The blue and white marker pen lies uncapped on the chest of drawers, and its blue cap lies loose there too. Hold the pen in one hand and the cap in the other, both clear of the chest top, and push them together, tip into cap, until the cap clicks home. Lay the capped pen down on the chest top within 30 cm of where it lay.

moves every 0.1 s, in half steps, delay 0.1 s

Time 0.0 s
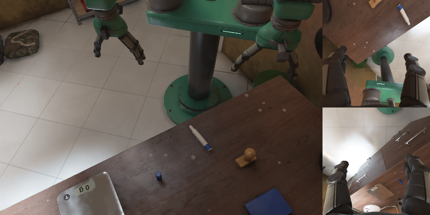C556 R456625384500600500598500479126t500425646i512574647m488574647e468529441 L559619357500600500402500521126t500575645i512426647m488426647e573525414

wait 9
R502500496 L498502498t500499500i500501500m500501500
R508504479t500506500i500494500m500494500 L487508493t500494500i500506500m500506500
R514510459500498500500t500512500i500489500m500489500 L475516486500496500500t500488500i500512500m500512500
R523516440496494500500t500511500i500489500m500489500 L464524479500492500500t500489500i500511500m500511500
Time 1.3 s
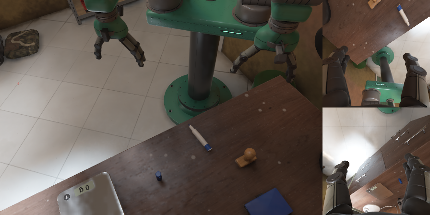C556 R457626379500600500598500479119t500432646i512567647m488567647e469531437 L557621356500600500402500520119t500568646i512433647m488433647e571526412

R527520425494490501500t500509499i500490499m500490499 L455530474500486500500t500491500i500511500m500511500
R529520419492486501500t500507500i500489500m500489500 L451532472498484500500t500493500i500511500m500511500
R531520419492486501500t500506500i500489500m500489500 L451536472498484500500t500494500i500511500m500511500
R531522419492486501500t500506500i500488500m500488500 L453536472500482502500t500494500i500511500m500511500
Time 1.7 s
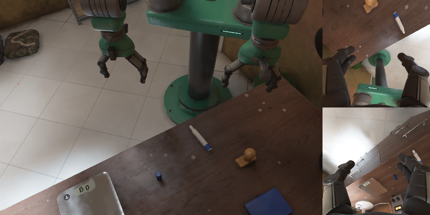C556 R463630363500600496599500488094t500442646i512554647m488554647e473538424 L547628351501600500400501509094t500558646i512447647m488447647e562532406

R529524419490484501500t500506500i500489500m500489500 L455538474500480502500t500494500i500511497m500511497
R531524419490484501500t500507500i500489500m500489500 L455540474498480500500t500493500i500511493m500511493
R529524419488484499500t500508500i500488500m500488500 L455542474498480500500t500492500i500512487m500512487
R529526421488482499500t500509500i500490500m500490500 L456540476500480502500t500491497i500505493m500505493
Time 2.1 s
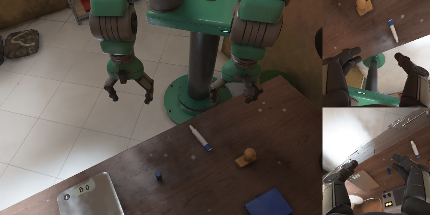C556 R469635345500599490600500500073t500450646i512540647m488540647e476548413 L537636345500600500400500494070t500550646i512462640m488462640e555539399

R529526419488482499500t500509500i500495500m500495500 L458542476500480500500t500491493i500504493m500504493
R529530421488480499500t500509500i500497500m500497500 L462546477500478500500t500491490i500502496m500502496
R527530421486480499500t500509500i500498500m500498500 L464550479498476500500t500493491
R527534421486478497500t500503499i500495499m500495499 L466550479498476502500t500496494
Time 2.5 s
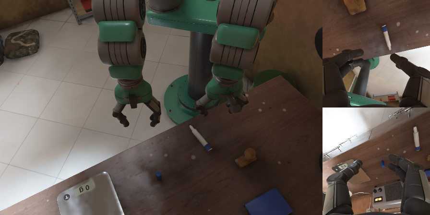C556 R475641328502598482599500514056t500461646i512534647m488534647e479559402 L528646340501600500402501478054t500538636i512467633m488467633e548548393

R525534421486476497500t500512498i500489498m500489498 L466552483500474502500t500497495
R525542425486472495500t500501500i500499500m500499500 L470556485500472500500t500498499i500501499m500501499
R524544428481468494500t500501501i500503501m500503501 L474556484498472500500t500496502i500504499m500504499
R518554436479464492500t500498501 L479560486498470500500t500500499i500499500m500499500
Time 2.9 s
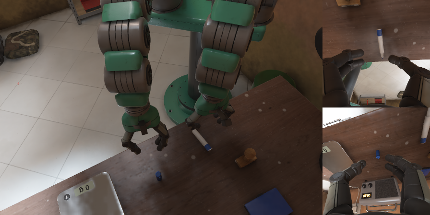C556 R481649312510596474594499534047t500466645i512530646m488530646e478574392 L522658337500600500409501459049t500534633i512468632m488468632e543557388

R515552448479464492500i500503500m500503500 L485560491498472500500t500500497i500499500m500499500
R509550467483470493500 L492550497500480500500t500501497
R503536484487480493500 L498536500500488502500
R500520496493490495500 L498518500498494502500
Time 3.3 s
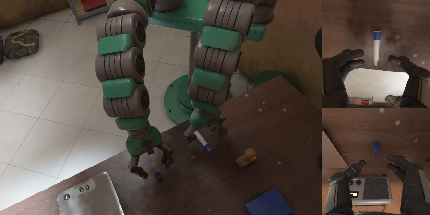C556 R483659304521592467585500553050t500466646i512533647m488533647e474584389 L520668335500600501416501445050t500534631i512467632m488467632e541564384

L498504500498498500500
hold
hold
hold
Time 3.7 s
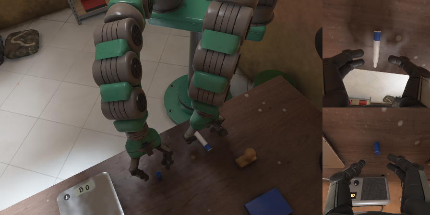C556 R483660304522591466584500554050t500466646i512533647m488533647e473584389 L520669336500600500417500445050t500534631i512467632m488467632e540564384

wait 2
R500526498t500506500i500495500m500495500 L502522498t500495499i500505499m500505499
R500550498 L502544498
R502558500t500506500i500495500m500495500 L502550500
R502550502t500506500i500495500m500495500 L500542500t500496500i500505500m500505500
